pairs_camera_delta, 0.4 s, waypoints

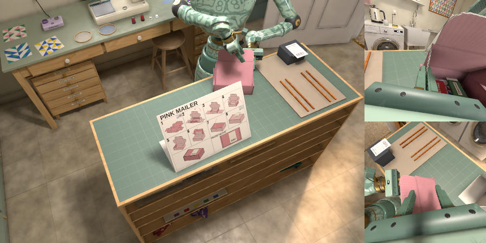R 300 -328 1438, 59 53 61, -8 79 -61, 50. L 382 -288 1556, -10 90 -42, -99 -5 12, 2. Base. Camera 1220, -4 -59 -81

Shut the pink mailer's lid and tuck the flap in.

R: position x=+0 y=+1 z=+2 rotation rx=-0.1 ry=+0.1 rz=+0.2 | L: position x=+0 y=+1 z=+0 rotation rx=-0.1 ry=-0.3 rz=+0.1 grip=-2 | base forward=+0 left=+0 turn_left=+0.0
